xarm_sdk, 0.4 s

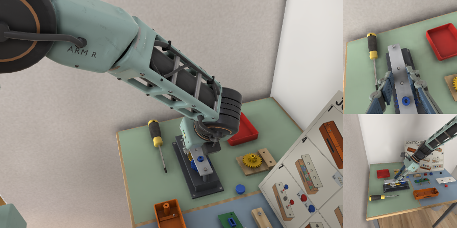R 513 264 94, 0 58 -82, 100 1 0, 31. Base. Camera 362 -263 652, 14 76 -64, 97 -24 -7
arm.set_servo_cartesian([512.5, 264.4, 93.7, 179.8, -35.1, 90.6])
arm.set_gripper_position(189)
base.move(0.0, 0.0, 0.0)

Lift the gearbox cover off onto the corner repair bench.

arm.set_servo_cartesian([512.4, 264.3, 115.8, 179.8, -35.1, 90.6])
arm.set_gripper_position(92)
